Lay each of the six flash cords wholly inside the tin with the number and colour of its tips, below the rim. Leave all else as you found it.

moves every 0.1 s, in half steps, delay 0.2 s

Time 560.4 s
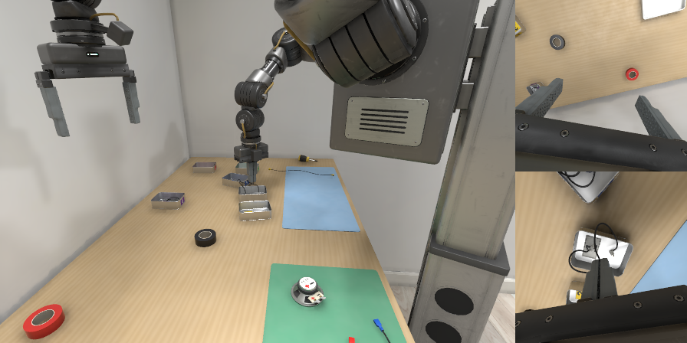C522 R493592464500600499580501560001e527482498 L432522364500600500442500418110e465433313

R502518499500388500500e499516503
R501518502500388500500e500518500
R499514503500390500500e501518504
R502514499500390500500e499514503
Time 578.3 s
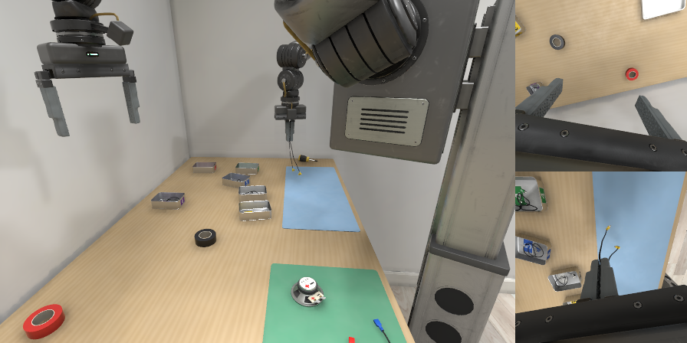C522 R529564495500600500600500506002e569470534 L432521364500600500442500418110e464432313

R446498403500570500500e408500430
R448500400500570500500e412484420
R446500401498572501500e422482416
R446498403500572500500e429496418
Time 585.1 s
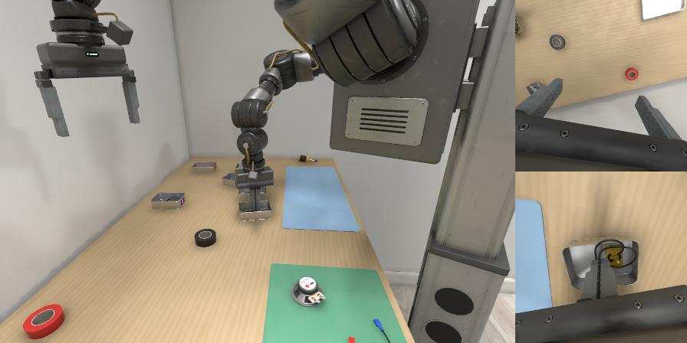C522 R496602433500600500403500474002e519500479 L432521363500600500442500418110e464432313

hold
hold
R500502500
R500506500
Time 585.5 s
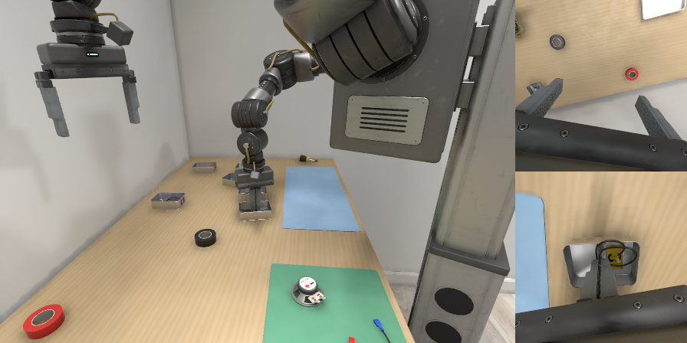C522 R496602434500600500404500472002e519500479 L432521363500600500442500418110e464432313

R500510500
R500510500
R500510500
R500510500
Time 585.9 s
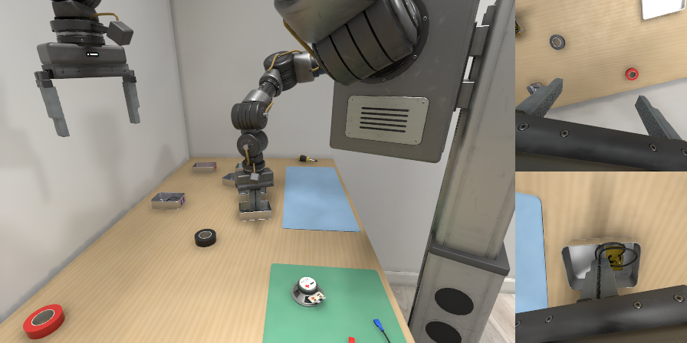C522 R496604434500600500404500472002e519501479 L432521364500600500442500418110e464432312

R500508500498510501512
R500504500498528501500
R500502500500548500500
R501502502500564500500
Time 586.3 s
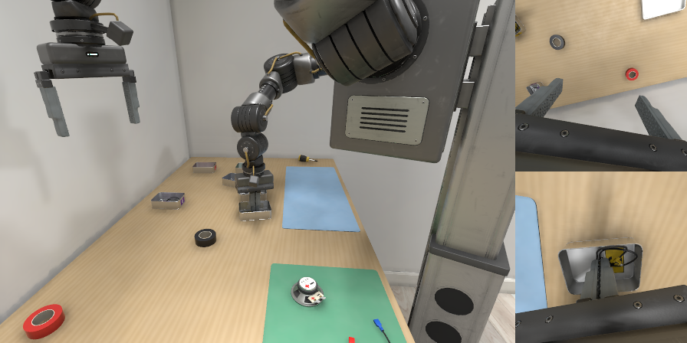C522 R496606434500600500403500475002e520503479 L432521363500600500442500418110e464432312

R500500500500554500500
R501500502500528500500
R500500500500508500500
hold
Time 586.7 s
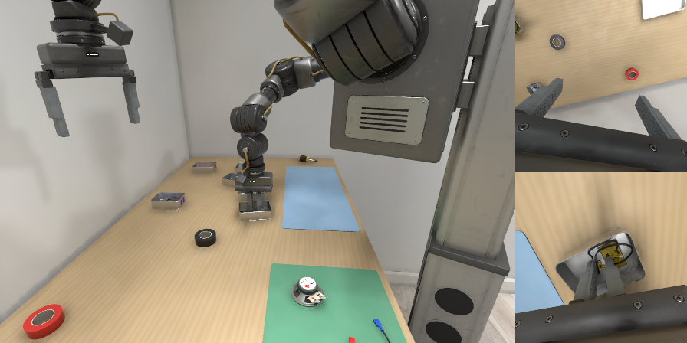C522 R496606434500600500401500516014e521506481 L432521364500600500442500418110e464432312

hold
hold
hold
R502486499500510500500
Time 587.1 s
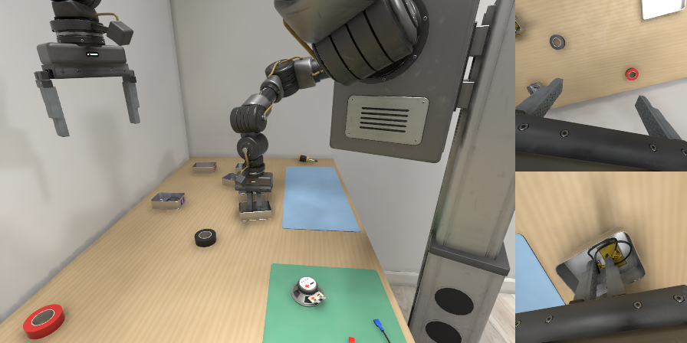C522 R496606434500600500402500517014e521507481 L432521363500600500442500418110e464432313

R502468499500526500500
R503448501502548499500
R504438500500568500500e499466513
R511438502500586500500e499454515
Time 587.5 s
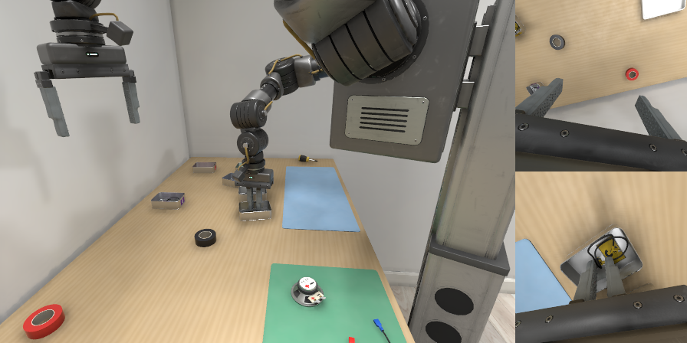C522 R496601434500600500405500531014e521505482 L432521364500600500442500418110e464432313

R518444504500598500500e501446515
R519452506499598498500e499444509
R518462504499586498500e500452506 Le501502502
R511476502500556500500
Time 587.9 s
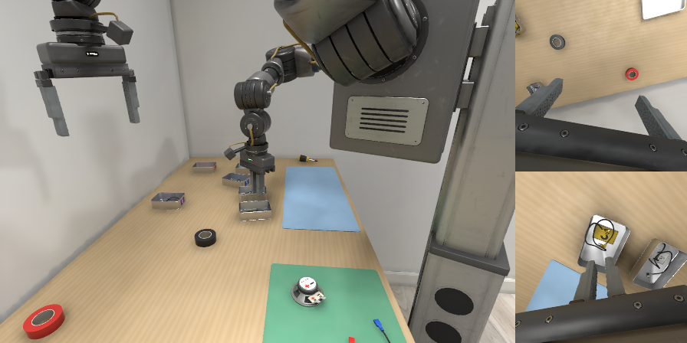C522 R498588434499600500443500582014e521496485 L432521364500600500442500418110e464432313

R505488502500526500500
R503496501499510498500
hold
hold
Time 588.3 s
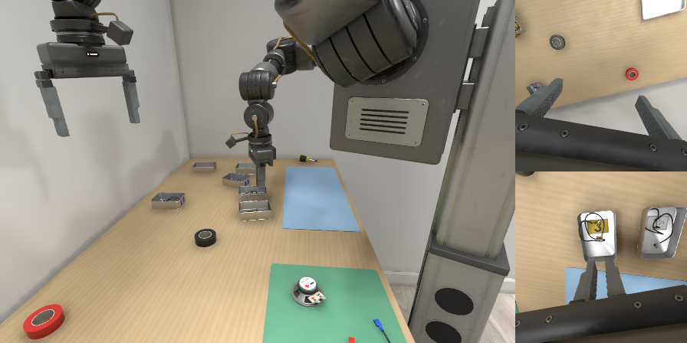C522 R501584435500600500476500597014e521489486 L432521363500600500442500418110e464432313

hold
hold
hold
R499500498
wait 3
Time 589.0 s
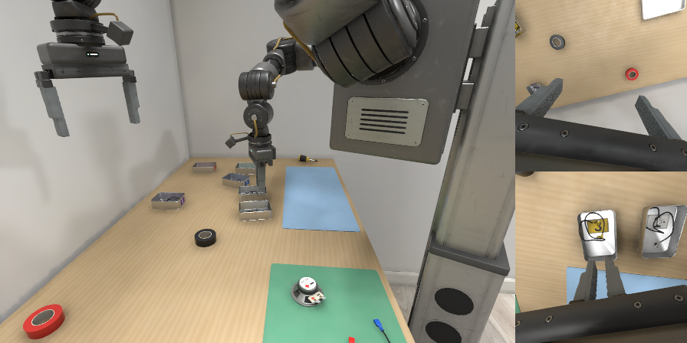C522 R501584435500600500476500597014e521490486 L432521364500600500442500418110e464432313

R493514492501506502497
R482530481503512501500
R475550473502514499500
R473562474500516500497
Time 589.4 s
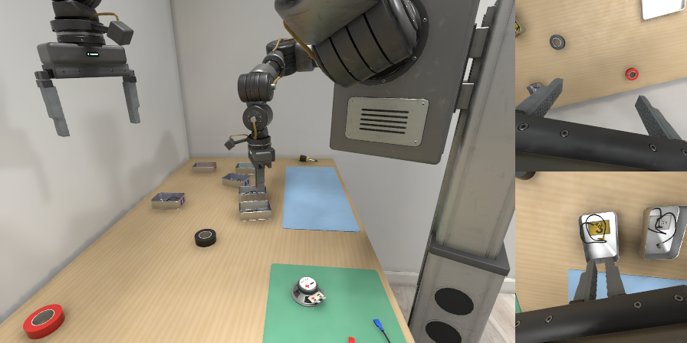C522 R499586433500600500479500598014e521491485 L433521364500600500442500418110e464432313

R483556483
R493540494501504502500
R500520500
hold
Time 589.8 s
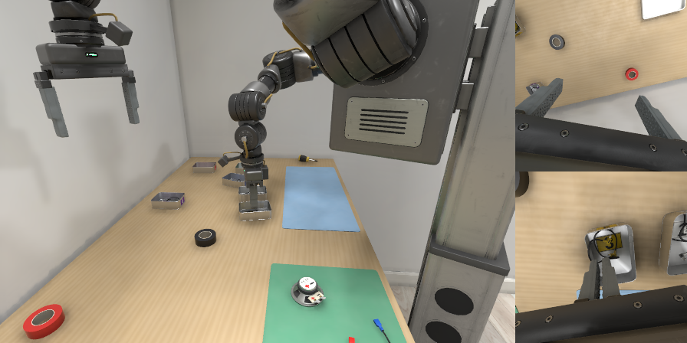C522 R495597429501600501488500599006e518500477 L432522363500600500442500418110e464432313

R500500500
R500500500500500500504
R500502500500500500504
R500504500500500500504
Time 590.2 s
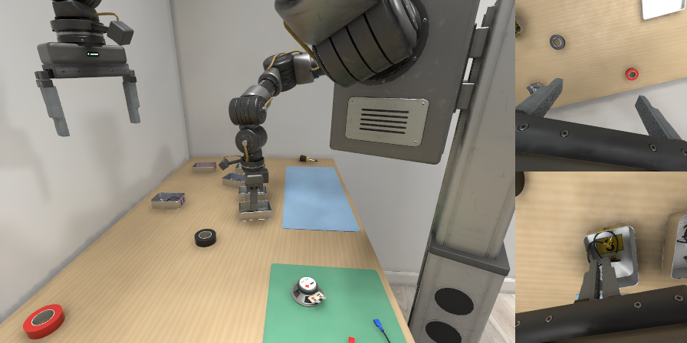C522 R495599429500600501488499599006e518502477 L432521364500600500442500418110e464432313

R498508501498500501497
R500510500498500501497
R500500500500500500500
hold
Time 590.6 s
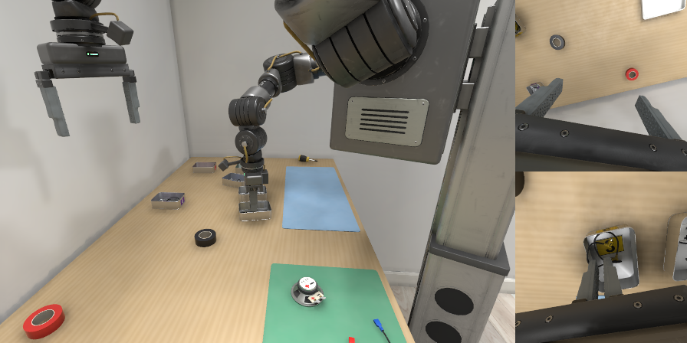C522 R495600429500600500488500599009e519503477 L433521363500600500442500418110e464432313

R500496500
hold
hold
hold
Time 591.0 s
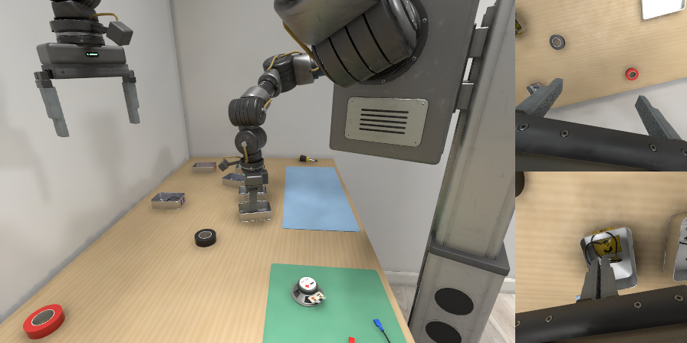C522 R495600428500600500488500599003e519503477 L432521363500600500442500418110e464432313

hold
hold
R501490502500518500500
R501478504500540500500
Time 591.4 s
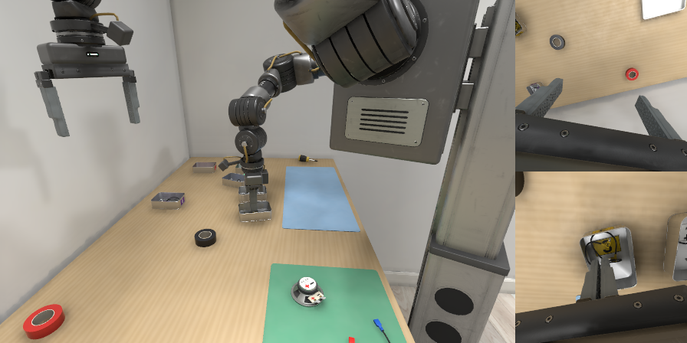C522 R495600429500600500488500599003e519503477 L432521364500600500442500418110e464432313

R503464503500570500500
R508452504500594500500e500472511
R511448502500606500500e500452511
R513452500499604498500e498454507
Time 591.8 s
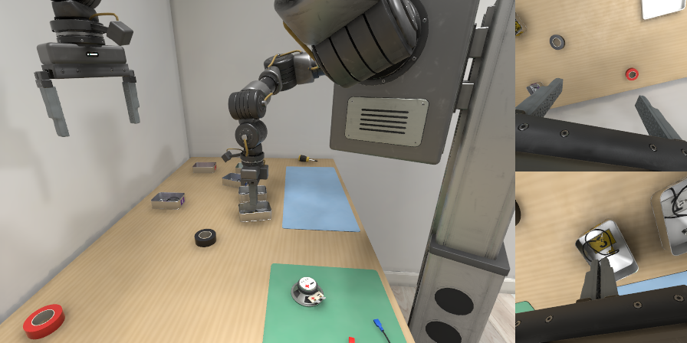C522 R495594429500600500527500596003e519502479 L432521364500600500442500418110e464432313

R510462498499584498500e499456503
R509474501499558498500e499466503
R503486501500530500500e498484501
R503498501500510500500e498498501
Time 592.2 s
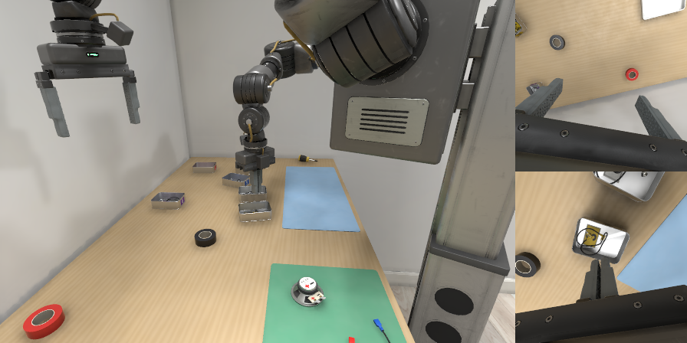C522 R497585429500600500578500562003e519492481 L432522363500600500442500418110e464432313

hold
hold
R502494510500500500540
R503484525500500500540
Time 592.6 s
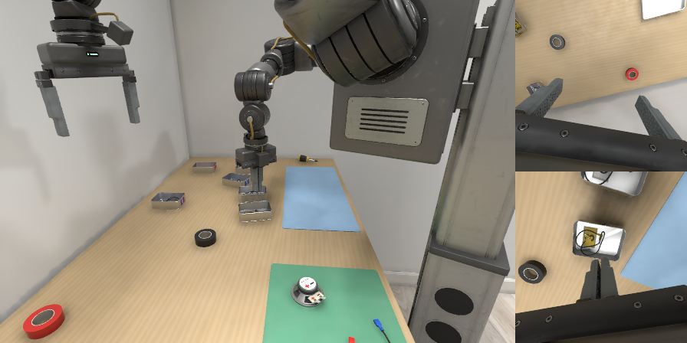C522 R498584429500600500586500551003e519490481 L432521364500600500442500418110e464432313

R505474547500502500540e516466537
R507466566500502500540e523446551
R509458576500502500540e531442555
R510456577500502500540
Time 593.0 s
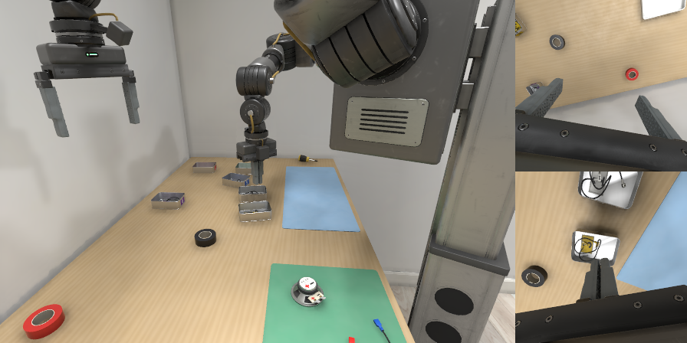C522 R498581435500600500586500550003e521486485 L432522363500600500442500418110e464432313

R509464565499502498540
R505472547499500498540
R502486527502500499540
R500494513502500499532
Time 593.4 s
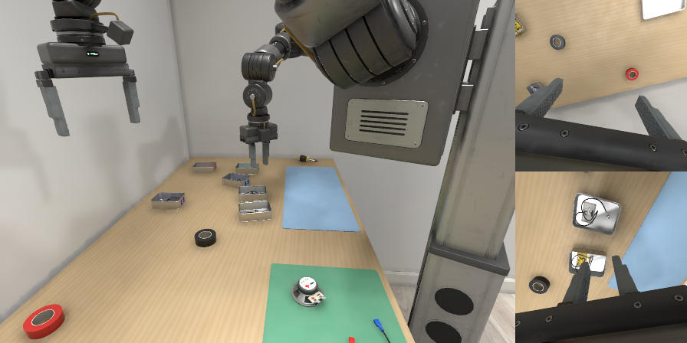C522 R500572450500600500587500549034e528476498 L432521364500600500442500418110e465433313

R501498502
hold
hold
hold
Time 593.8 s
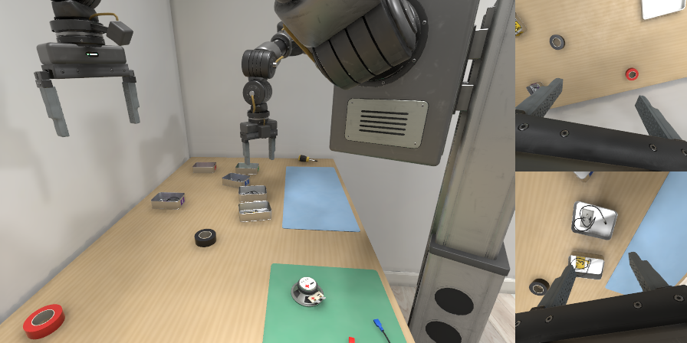C522 R500570454500600500587499549080e530475500 L432521363500600500442500418110e465433313

R497512486498506501497
R492528467498512501500
R487546443500520500500
R481560426501526502497
R479566416501530502500
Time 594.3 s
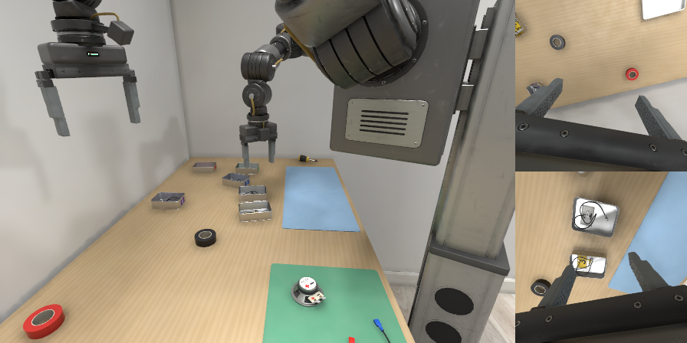C522 R500573451500600499589500545077e528477498 L433521364500600500442500418110e465433313

R482568417500530500497
R485568431500524500500
R489566447501518502497
R493554470501512502500
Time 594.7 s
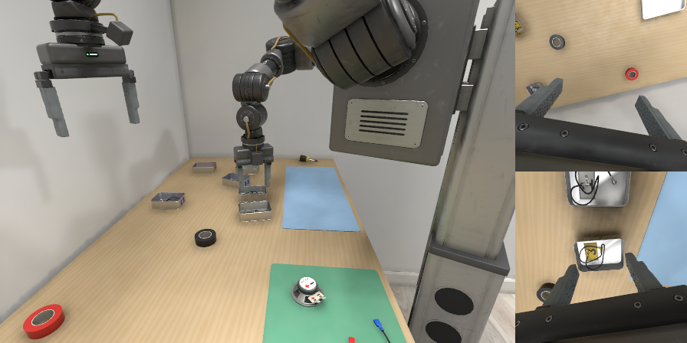C522 R496585436500600500596500528071e520491483 L432521363500600500442500418110e465433313

R498538490498504501497
R500518500
R501506502500500500497e499496496
hold
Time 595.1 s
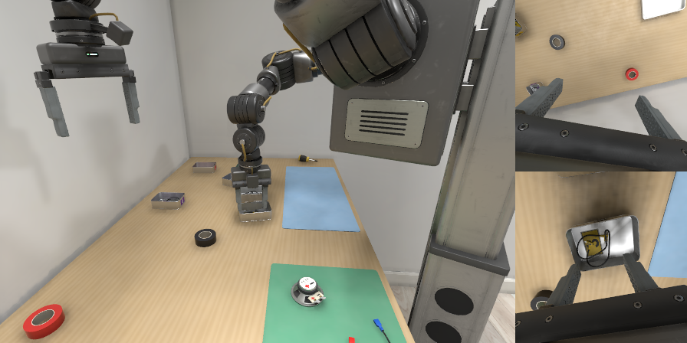C522 R494599426500600500599500516065e518501474 L432521363500600500442500418110e465433313

R500498500501500502497
hold
R500500500500500500497
hold
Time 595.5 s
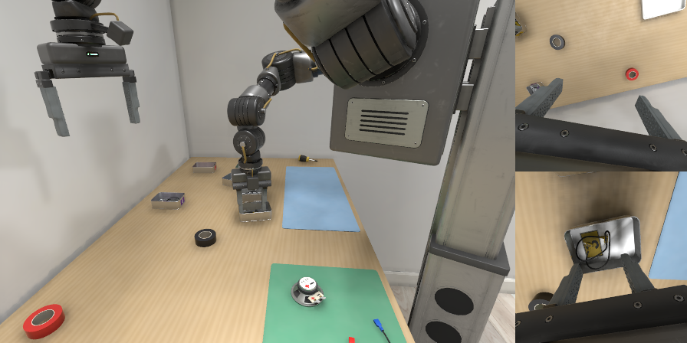C522 R494599426500600500599500516059e518501474 L432521363500600500442500418110e464433313

R501500502500500500497
hold
R500500500500500500497
R502504499
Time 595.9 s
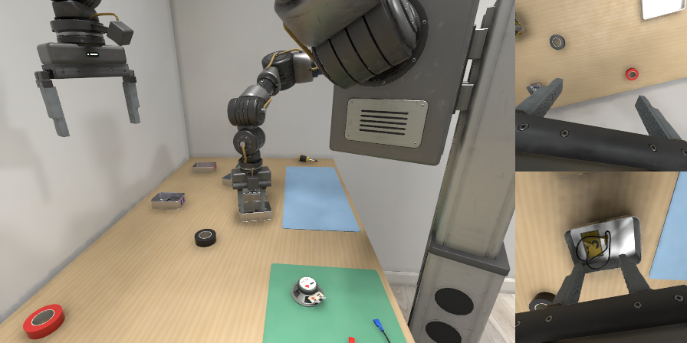C522 R494599426500600500599500516053e518501474 L432521364500600500442500418110e464433313

R502510499500498500497
R502512499
R502510499500500500497
R500510500
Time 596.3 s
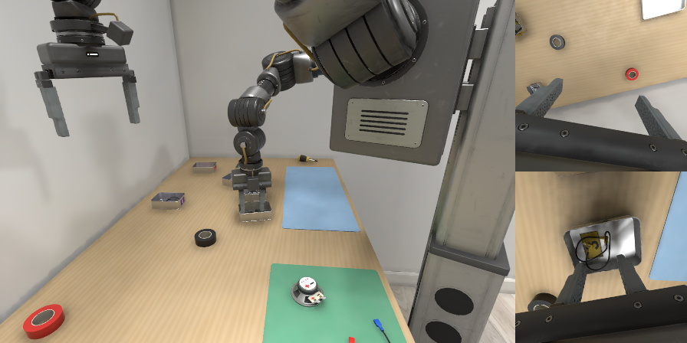C522 R494600426500600500599500517047e518501474 L432521363500600500442500418110e464433313

R499510498500500500497
R499510498
R500508500500500500497
R501508502
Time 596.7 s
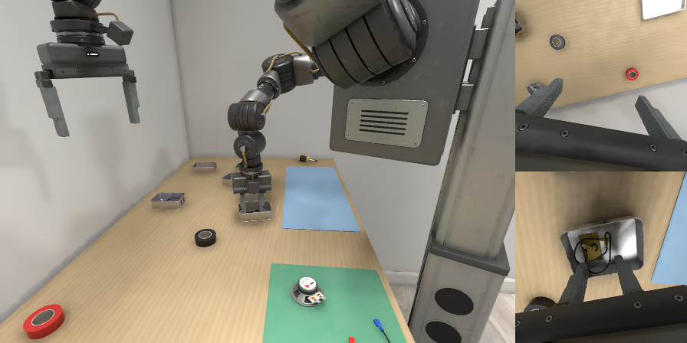C522 R494603426500600500599500517041e518503473 L432521364500600500442500418110e464433313

R500508500500500500497
hold
R502502499500500500497
hold
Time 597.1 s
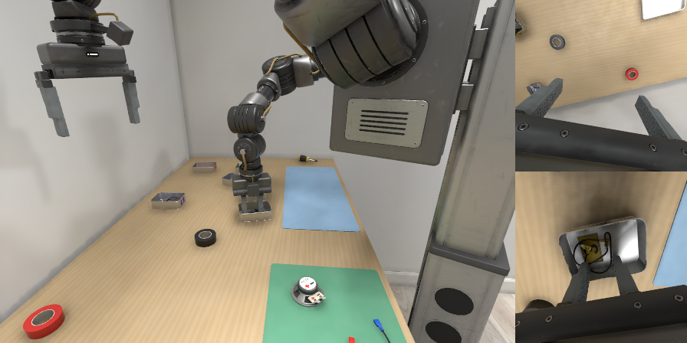C522 R494605426500600500599500517035e518505473 L432521364500600500442500418110e464433313

R501500502500500500497
hold
R500496500500500500497
R500486500500498500500
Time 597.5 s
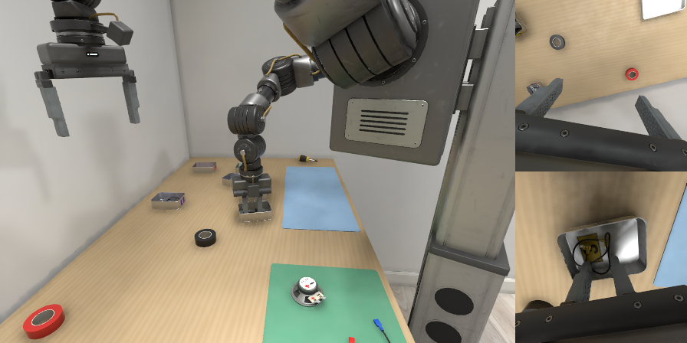C522 R494605426500600500599500517029e518505473 L432521363500600500442500418110e464433313

R501470502500494500497
R506446504498486501500
R510426505498476501497
R515424507500472500500
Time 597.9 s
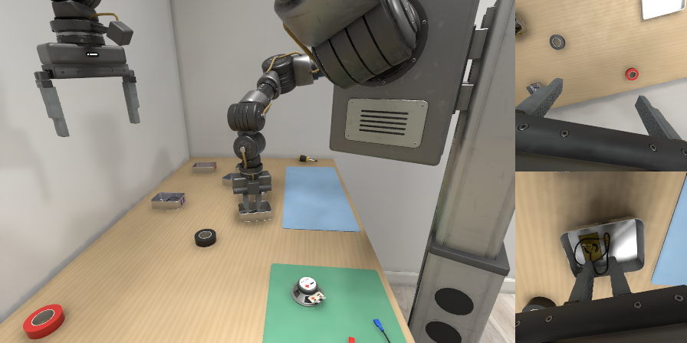C522 R494602426500600500598500519023e518502474 L432521363500600500442500418110e464433313

R517432506502470499497
R512456504500478500500
R505480502500490500497
hold
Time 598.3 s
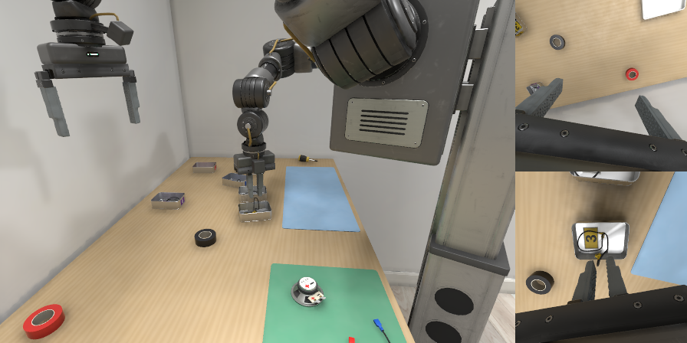C522 R497586428500600500593501538017e518490478 L432521364500600500442500418110e464433313

hold
hold
hold
hold
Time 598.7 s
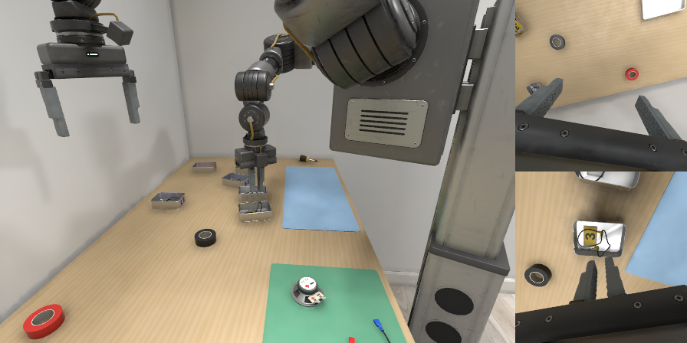C522 R497584428499600500591501542014e518488479 L432521364500600500442500418110e464433313

hold
hold
hold
R503504501499518498506
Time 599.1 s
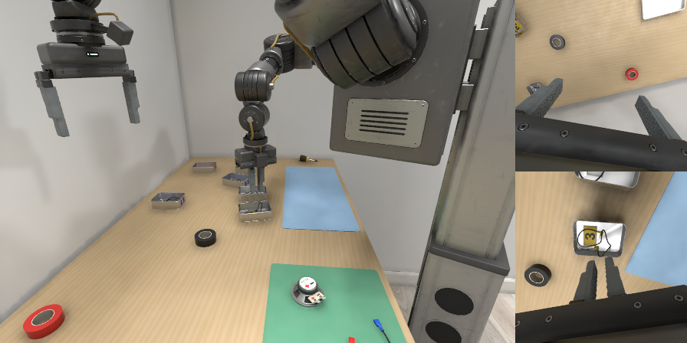C522 R497584428500600500591500542014e518488479 L432521363500600500442500418110e464433313

R504510500499542498500e499512503
R505520502500572500500e501522504
R508526504502592499500e501542504
R508530504502592499500e505546507
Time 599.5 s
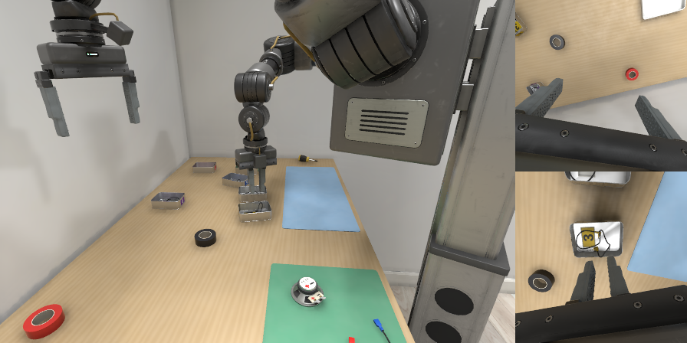C522 R498585428500600499596500528020e518489479 L432521363500600500442500418110e464432313

R506530504500576500500e504538505
R505532502500548500500
R503534501500522500500
R500526500
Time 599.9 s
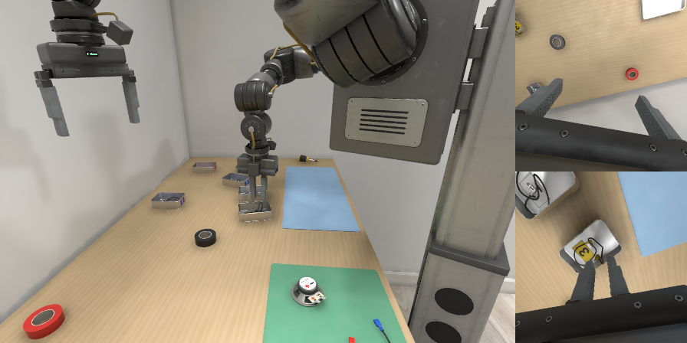C522 R499591429501600500594500465020e519498480 L432521364500600500442500418110e464432313

R500520500500500500497
hold
R502502499
hold
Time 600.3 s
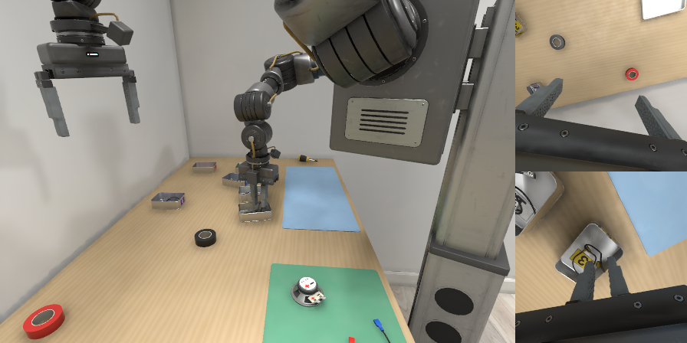C522 R499597429501600500590499456020e520503480 L432521363500600500442500418110e464432313

hold
hold
R500500500500500500497
hold
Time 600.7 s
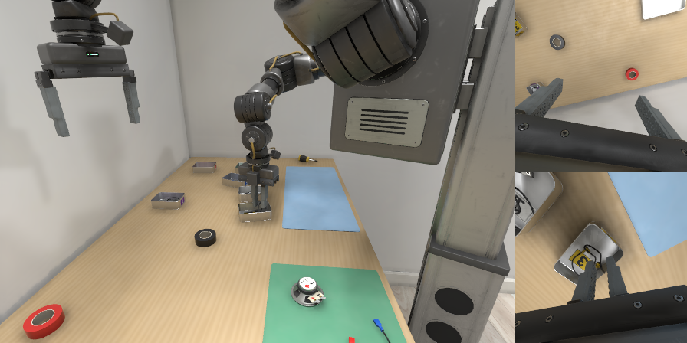C522 R500597429501600500590499456017e520503480 L432521364500600500442500418110e464432313

R500500500500500500497
hold
R500500500500500500497
hold
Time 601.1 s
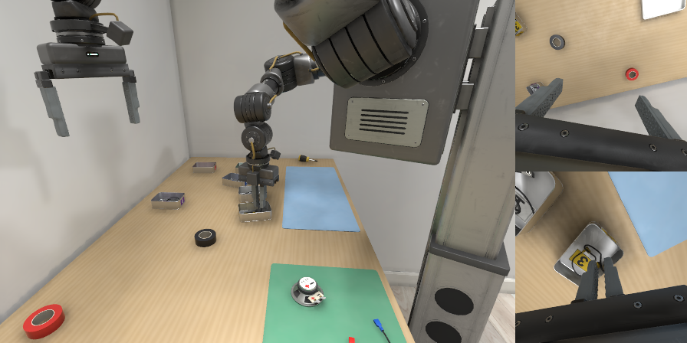C522 R499597429501600500590499456011e520503480 L432521364500600500442500418110e464432313

R502500499500500500497
hold
hold
hold
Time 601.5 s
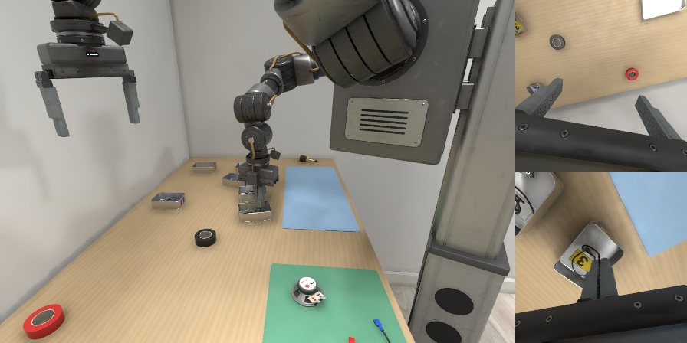C522 R499597429501600500590499456002e520503480 L432521364500600500442500418110e464432313

R501502508
R502504516499500503500
R505510524
R506514528500498500500
